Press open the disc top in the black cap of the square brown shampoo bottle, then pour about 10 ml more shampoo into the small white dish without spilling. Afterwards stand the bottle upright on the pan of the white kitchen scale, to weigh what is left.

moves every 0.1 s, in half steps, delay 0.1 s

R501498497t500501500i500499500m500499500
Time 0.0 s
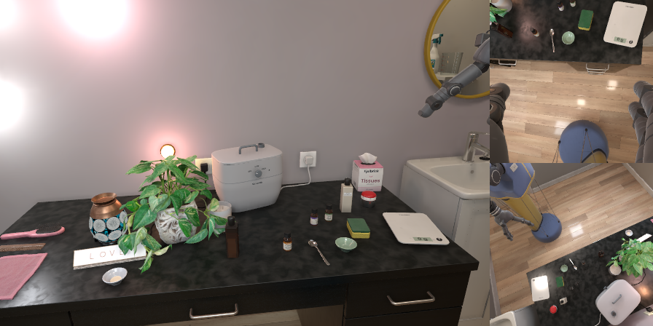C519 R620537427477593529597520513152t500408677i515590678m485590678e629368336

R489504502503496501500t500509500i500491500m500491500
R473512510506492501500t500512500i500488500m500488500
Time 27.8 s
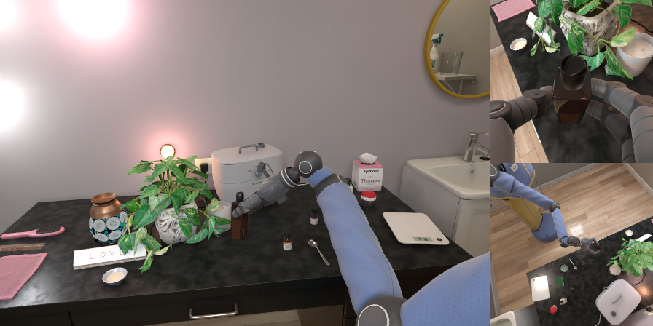C519 R497617478427564525545517588035t500470676i515528678m485528678e556606346

R603486532515496493500e456442528
R603488530513496494500e459446525
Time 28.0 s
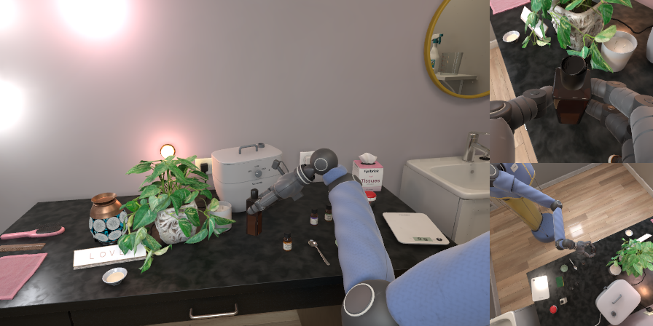C519 R508616482428564528544510589035t500470676i515528678m485528678e551600348

R602488528513500494500e476456529
R604488527510504494500e495480529
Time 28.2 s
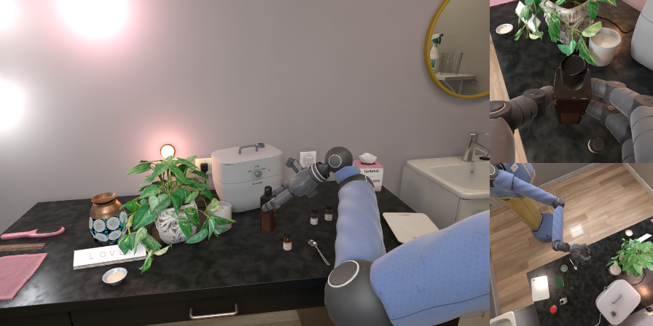C519 R519616485429563530543505590035t500470676i515528678m485528678e544591350

R607492528506510494500e509498525
R606494526503516498500
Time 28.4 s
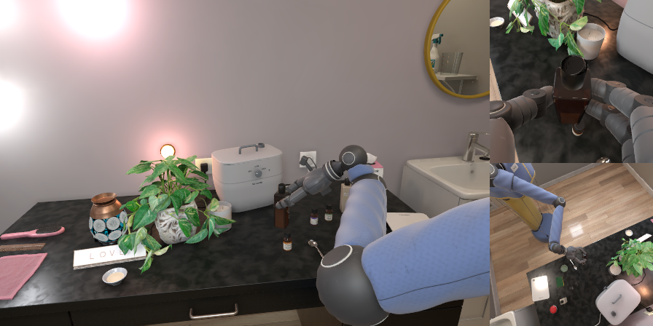C519 R531615488430563534545501589035t500470676i515528678m485528678e542587353

R606496523502520499500
R606496523500522500500
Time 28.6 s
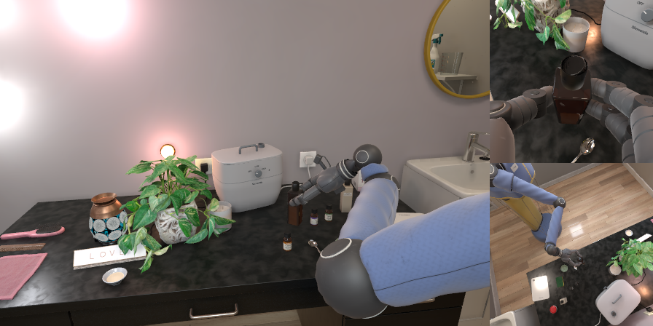C519 R542615491433563539550500586035t500470676i515528678m485528678e542585356

R605494524499522498500
R605496524501522497500
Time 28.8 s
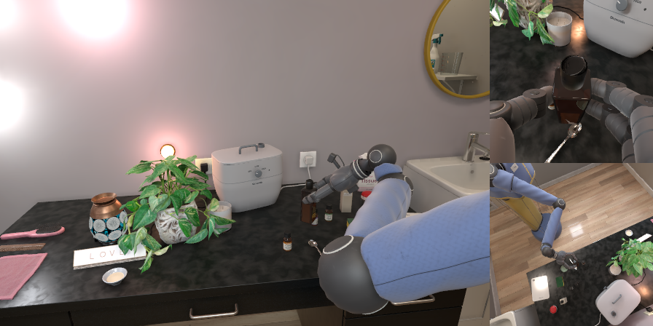C519 R554615494436563544558501582035t500470676i515528678m485528678e543586358

R605496524502522499500
R605496521500522500500e549542526
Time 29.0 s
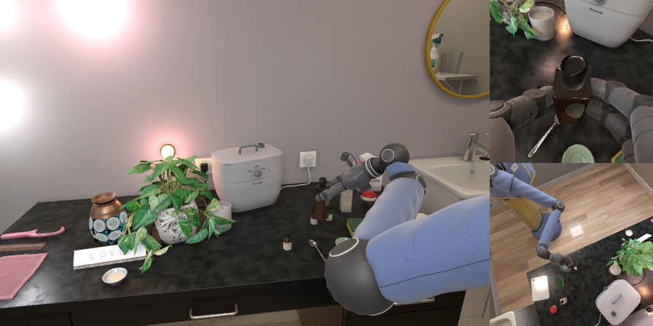C519 R566616498441564549564500577035t500470676i515528678m485528678e546589361

R603496521500522500500e557548523
R605498521502522499500e564556519
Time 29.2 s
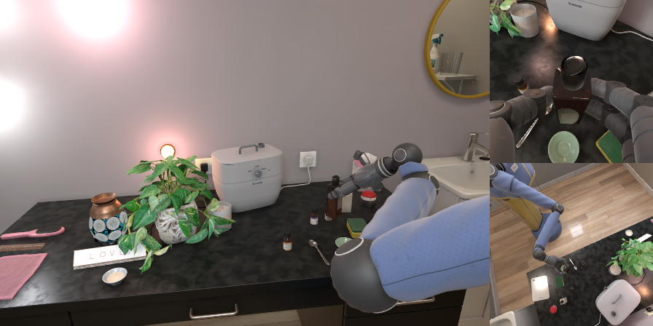C519 R577615500445564554570500571035t500470676i515528678m485528678e550591364

R604496522500522500500e567558517
R604496522500522500500e573562515
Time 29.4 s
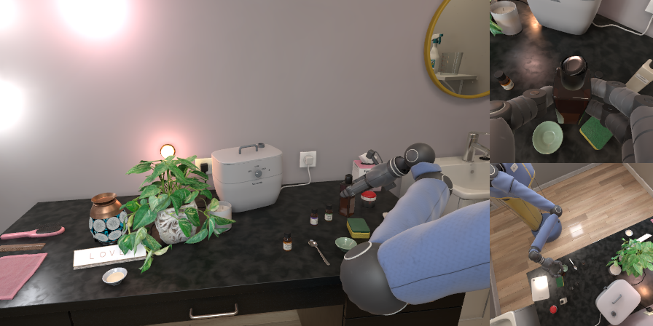C519 R589616503450564558576500565035t500470676i515528678m485528678e555594366

R604496522503522501500e580566511
R604498520502522499500
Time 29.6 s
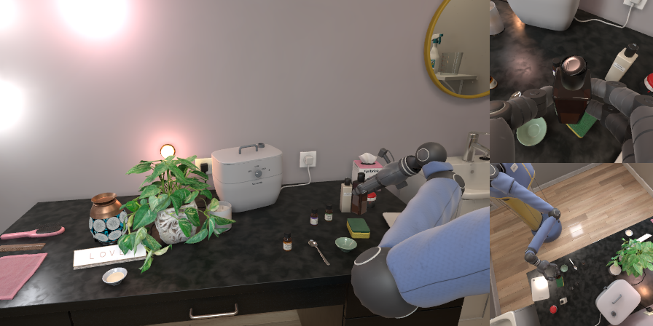C519 R601616506455564562581500558035t500470676i515528678m485528678e561599369

R604496522500522500500
R604496522500522500500
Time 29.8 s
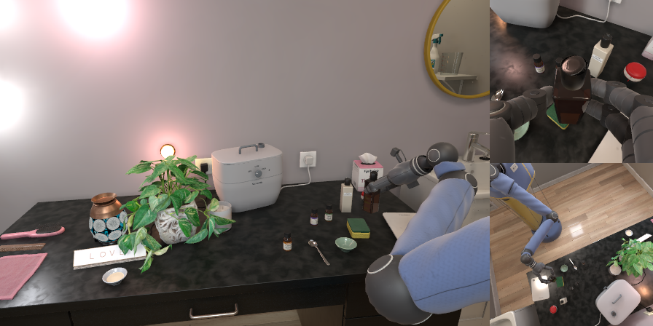C519 R612616509461564566586500551035t500470676i515528678m485528678e568604370

R603500521502522499500
R603506521502522499500
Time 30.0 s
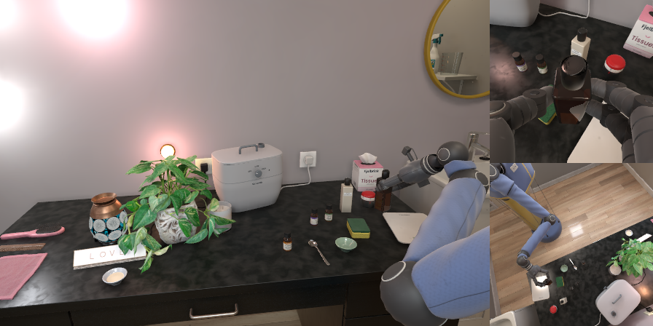C519 R624616512466564569590501544035t500470676i515528678m485528678e577609372

R598518521503520501500
R595532521503518501500e622568480
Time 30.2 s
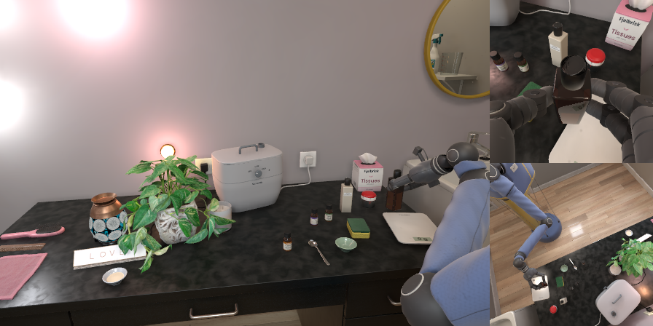C519 R635618515472564571593500537035t500470676i515528678m485528678e587616372

R573534515502514499500e607558478
R538518504e559532485
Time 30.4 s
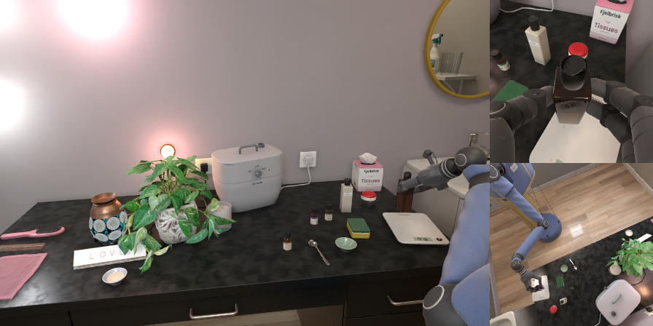C519 R646622518476564573595500531035t500470676i515528678m485528678e598622371

hold
hold
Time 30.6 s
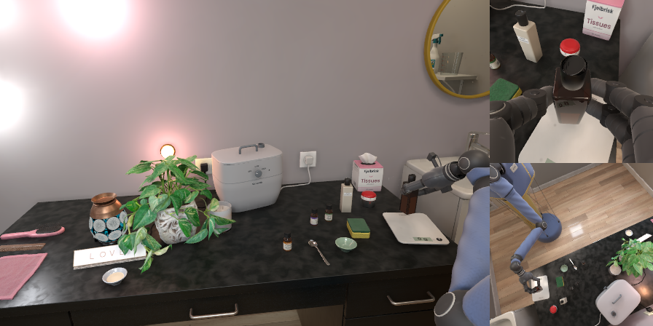C519 R648624519477564573596500529035t500470676i515528678m485528678e604625369

R500496496
R509508499500502500500
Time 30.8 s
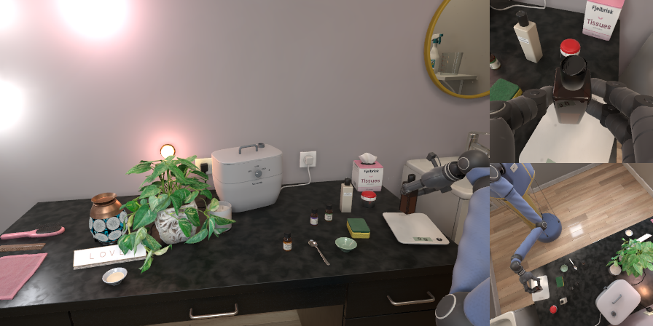C519 R648624518478564574596500529035t500470676i515528678m485528678e604626369

R524532504500504500500
R529546505
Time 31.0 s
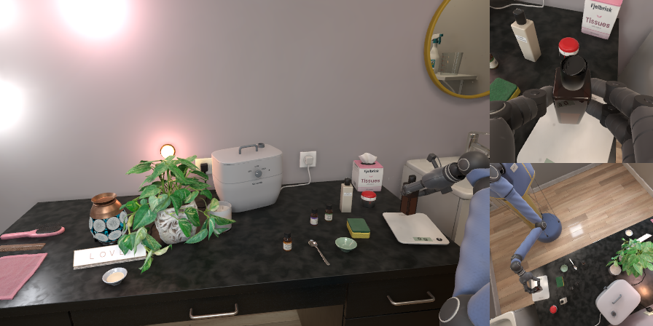C519 R649626519478564574596500528035t500470676i515528678m485528678e606627368

R520540502503502501500
R508526497
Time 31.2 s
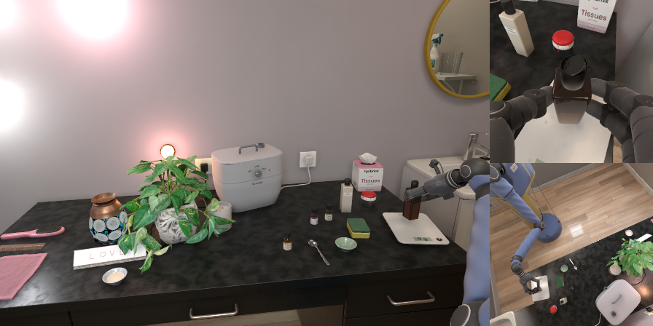C519 R652632520479564574596500527035t500470676i515528678m485528678e611629366

R501510494
hold
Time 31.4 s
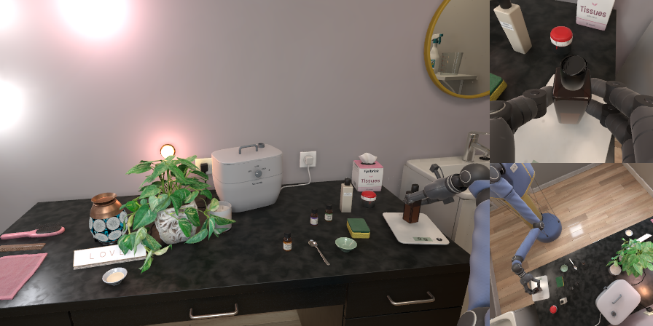C519 R653634520479564574596500527035t500470676i515528678m485528678e612631364

hold
hold
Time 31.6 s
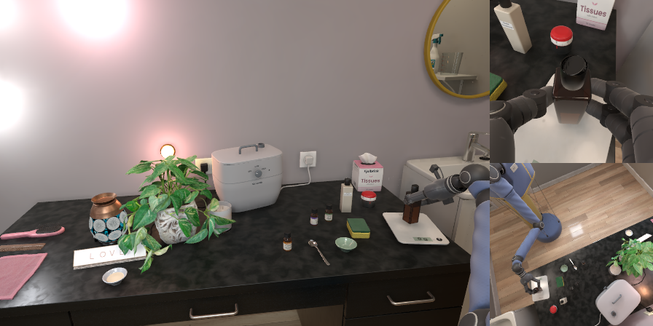C519 R653634520479563574596500527035t500470676i515528678m485528678e613631363

R502496499
R501500497
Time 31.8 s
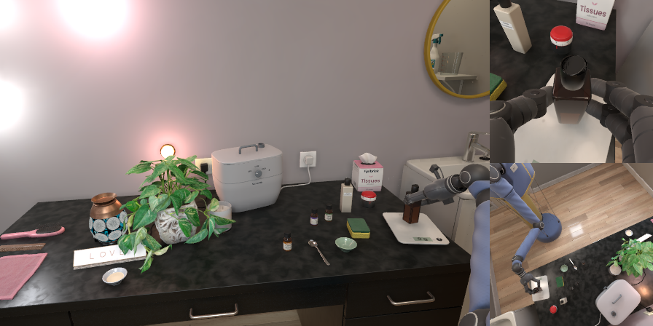C519 R653634520479563574596500527035t500470676i515528678m485528678e613631363

R501504497
R501504497
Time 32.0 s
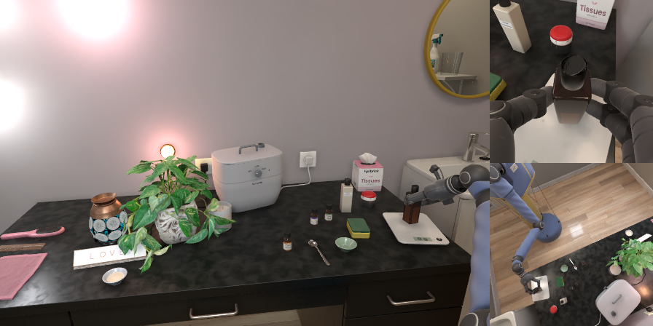C519 R653635520479563574596500527035t500470676i515528678m485528678e613631363

R501504497
R501504497
